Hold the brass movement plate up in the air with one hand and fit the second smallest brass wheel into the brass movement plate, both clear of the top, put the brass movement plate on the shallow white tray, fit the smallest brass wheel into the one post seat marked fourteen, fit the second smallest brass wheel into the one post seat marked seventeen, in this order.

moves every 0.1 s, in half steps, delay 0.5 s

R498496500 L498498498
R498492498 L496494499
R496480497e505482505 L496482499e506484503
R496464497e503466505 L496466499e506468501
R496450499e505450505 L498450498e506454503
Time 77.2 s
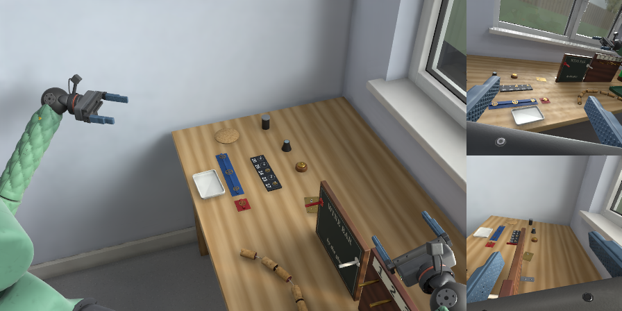C540 R581709432479507597590462522110e538748273 L400716565598507481481498402110e287788494

R498442498e509450506 L498442498e505450507
R498444500e509452508 L498446498e505452507
R498452500e505454505 L496454499e506456503
R496456499e505454505 L496456499e506458501
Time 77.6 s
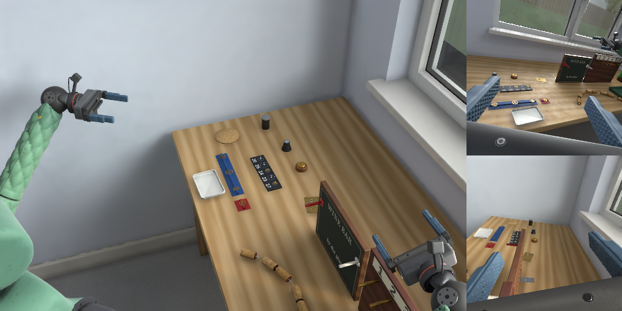C540 R581706432479507597590462522110e538745273 L400712566598507481481497402110e287785495

R496456497e503456505 L496454499e506458501
R496452497e505454505 L498452498e506454503
R498454498e505454505 L498456498e504456503
R498454500e505454505 L496456497e504458503
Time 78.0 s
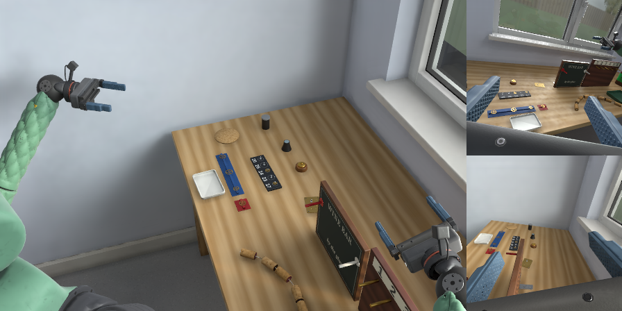C540 R581695432479507597590462522110e538735273 L400702565598507481481497402110e287775495

R498462500e503458505 L496464499e504462499
R496476497e502468502 L498476500e507472497
hold
hold
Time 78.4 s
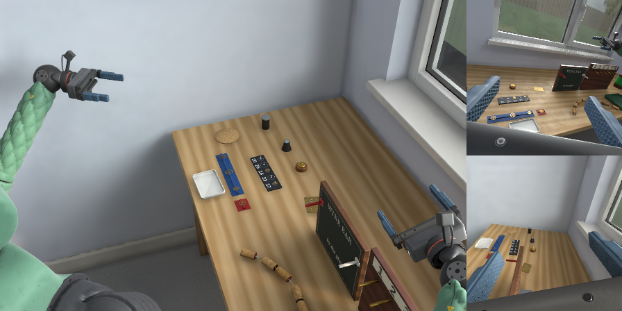C540 R581686432479507597590462522110e538726273 L400693565598507481481497402110e287766495

hold
hold
hold
R500494512503502496495e511512518 L509496494497500504496
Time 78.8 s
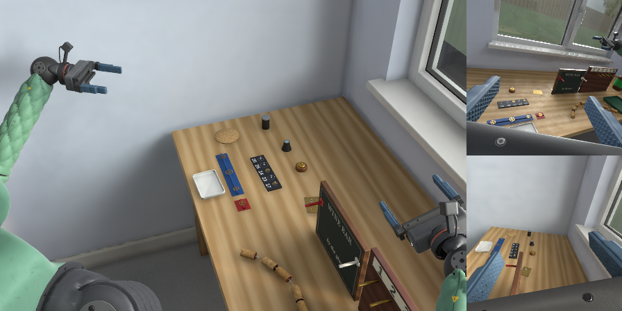C540 R581682432479507597590462522110e538721273 L400688566598507481481498402110e287761495

R503492529507504495500e518526536 L526496488493500507500
R510490557512510492500e530520548 L554494481487500516500
R514490580516514491495e541502556 L578492475480500523500
R513488600518514489500e550490562 L595490470477500526500
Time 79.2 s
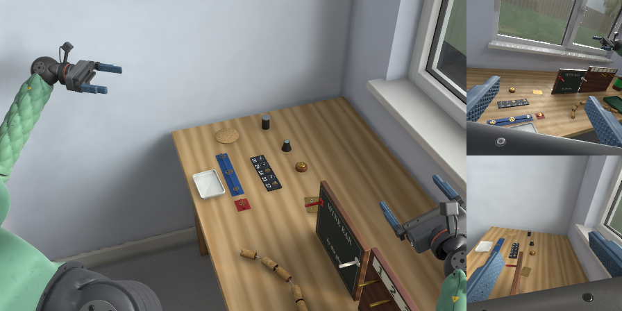C540 R581682432479507597590462522110e538720273 L400688566598507481481497402110e287760494

R510484607520514491495e556482573 L601492467475498528500
R499482611519512497500 L606492466473496528500
R488482612518510503495 L608492466473494528500
R477484608516506511500 L605494470475494526500
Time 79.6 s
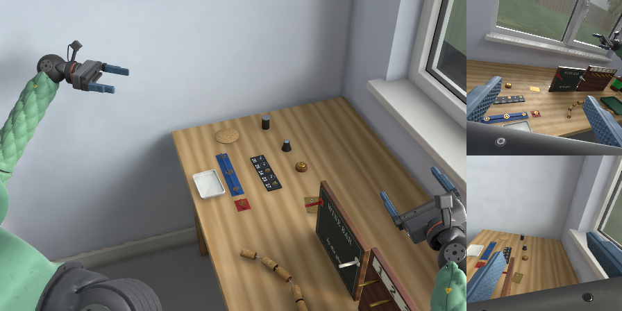C540 R583681440484502599589457516100e540724278 L408688563597514480482489402106e289758497

R470484602514504515495e550476584 L603496469475492524495e579456536
R466486589509500518500e543470577 L592498474478490521500e574468527
R464488575505498519500e536472569 L579498477483490517500
R462488566504496521495e531480566 L570500482485488514500
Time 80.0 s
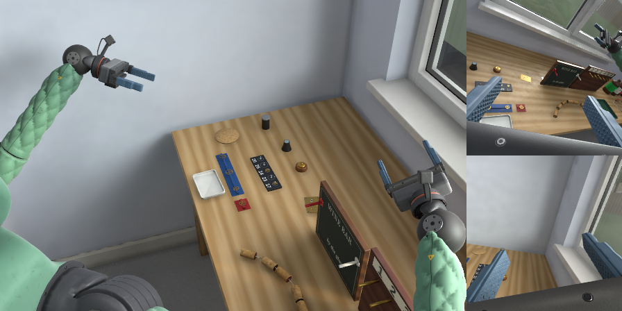C540 R584678466492488599588453501090e553721296 L433687556593530477489465407106e300746508

R461488560502496521500 L566502483488488512500
R464492555502496521500 L564504485488486510500
R465494549500496520495 L561504488488486510500
R461494548500494522500 L563508487490486508500
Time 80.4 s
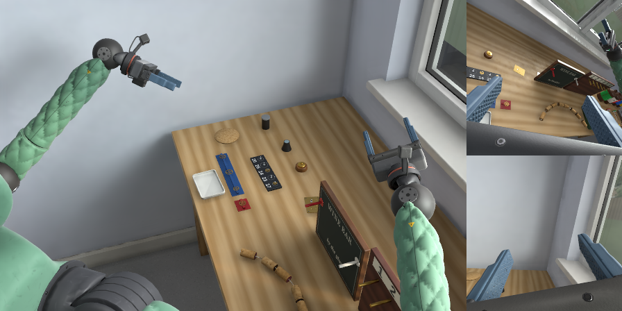C540 R579677485495480598593464498085e561716310 L453687551588541477501450413101e314738514

R461494546498494522500 L563512489492484509500
R459496548498494522500 L565516489493480507500
R459496546498494524495 L567516491493478505496
R460498542496494524500 L565524491497478504500
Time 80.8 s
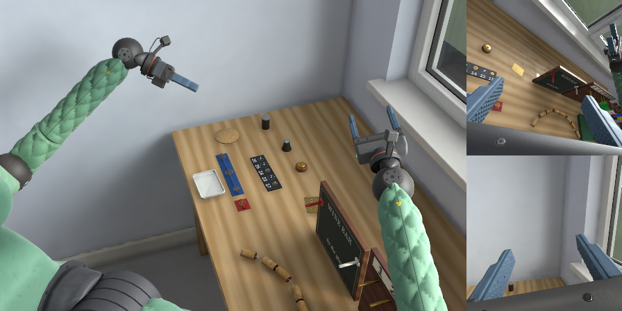C540 R572676498495478597598479500075e566713321 L467689548587546481513443419101e323734517

R460500542496494524500 L565528491499478504500e556508492
R458500541494494525496 L564534493502476502500
R456504543493494527500e510494561 L564544495506476501500
R456504543492494525495e508496558 L562550497510476500494
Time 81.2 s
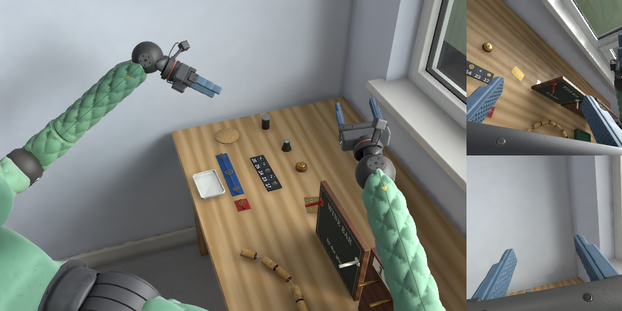C540 R564676509495478597600495505070e569711331 L481693547586550490526439425101e332731517

R453510547489494527500e505504562 L560560496514478498500
R453510547487494528500e505498564 L558566494516482499500
R449518550483494529495e504498568 L561576490520486500500
R450522552479496529500e504496570 L561582488524492500500
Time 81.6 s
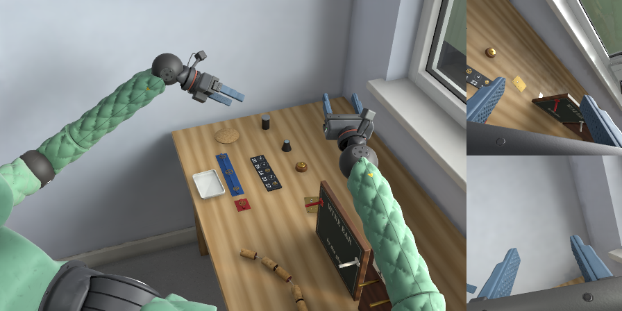C540 R557676517494481598599511508066e571708337 L493699546586552502538440429097e339733516

R450528554475496528495e504490572 L562588483528498501500
R454534551471498525500e502482571 L558590480528506503500
R461540548468502523496e502476567 L557592474527514507495
R468544543467504516500e501476565 L558588472527520509500
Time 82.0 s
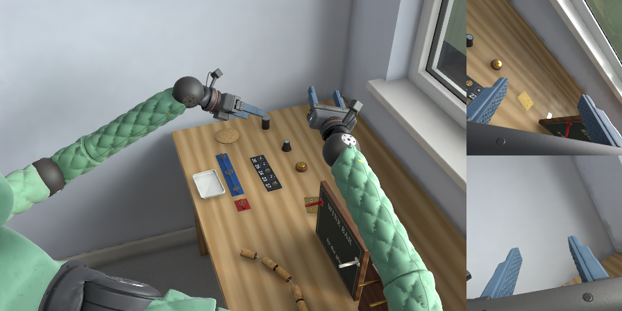C540 R547680528493489599594534510056e572707351 L508715545584550520548448429091e349739512

R475546538463504512496e499482565 L558586470525524510500
R482550535462506508500 L559582468522528514500
R491552531461506503494 L555576467520530516500
R495550526462506499500 L551570466520532516500
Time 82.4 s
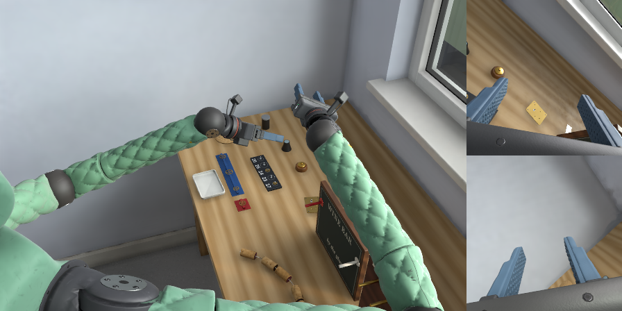C540 R539686538492505600586551504047e573705361 L520732542584548527547462421091e354745507

R502548523460508495500 L549568464517532517500
R507550517461508491500 L547564466515532519500
R509548516463508489495 L545568465513530519500
R516548513464510487500 L535574472512524514500
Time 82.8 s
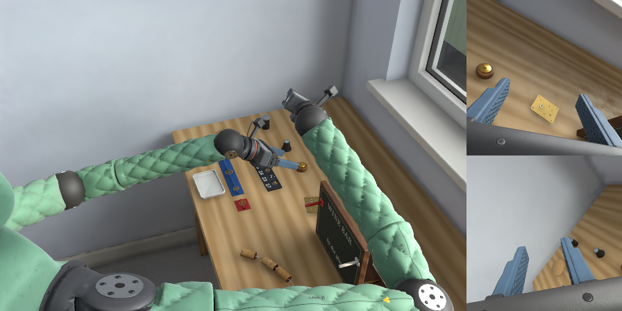C540 R535699548495532595581556485037e572700376 L534752535583552519532482407086e364743506

R516546511464510487500 L524572478508518512500
R519542507464508487500 L510552490503510507500
R521542506464508486495 L501528496
R521542508464510486500 L497510495
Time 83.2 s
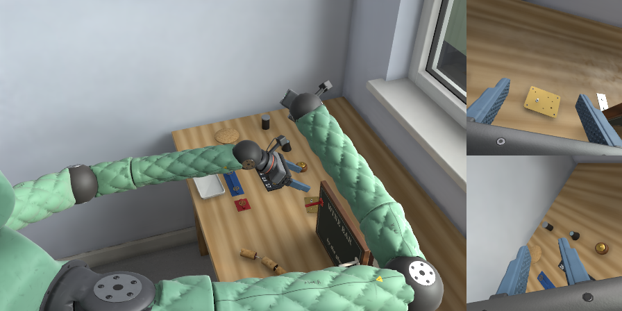C540 R537709552502556583583546467032e571698387 L544767528579560507512496401086e375737504

R523544506464510484500
R526540505464510484500
R522534502468508486500
R516524501475506490500
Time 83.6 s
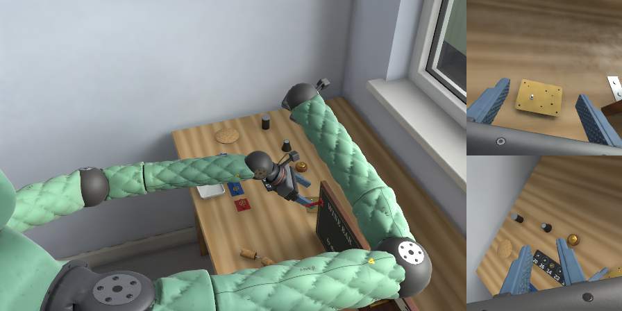C540 R541718554511573568584530454027e569697395 L548778526577564502503500400086e381737501

R508512501485504493500 L498496498
R502502498
hold
hold
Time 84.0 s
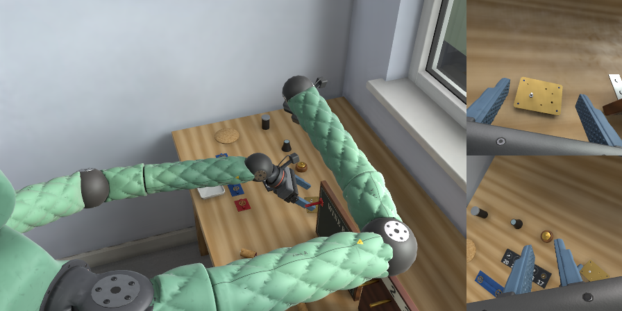C540 R547729556524586544582506443027e564695409 L548779526576564502503500400086e381738501

hold
hold
R498496500
R496494499 L496492497
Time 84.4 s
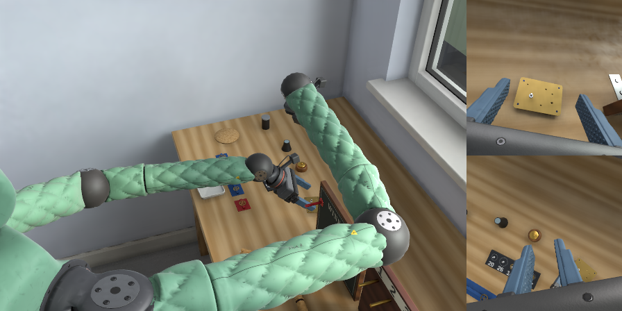C540 R548731556527588538581500441027e563695412 L548779526576564502503500400086e381738501

hold
L496492497
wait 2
L496506499
L496518501
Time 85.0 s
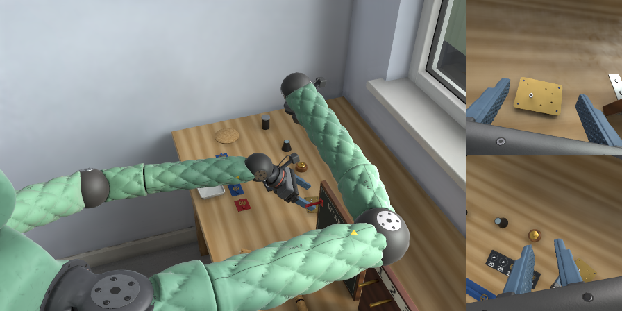C540 R548731556527588538581500441027e562695412 L548779526576564502503500400086e381738501

L498528502
L498528500502500500500
L496524497
L496516499
L496506499
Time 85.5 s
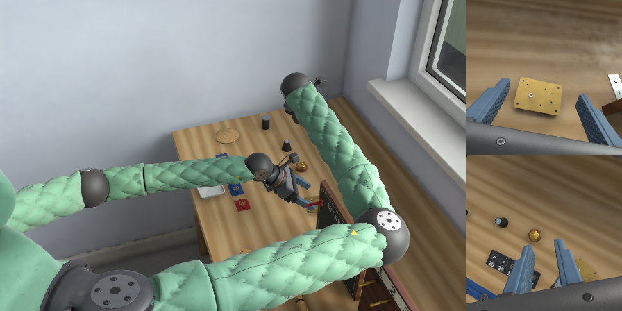C540 R548731556527588538581500441027e562695412 L548780526576564502503500400086e381739500

hold
L498496498
L498496498
L498496498500500500460
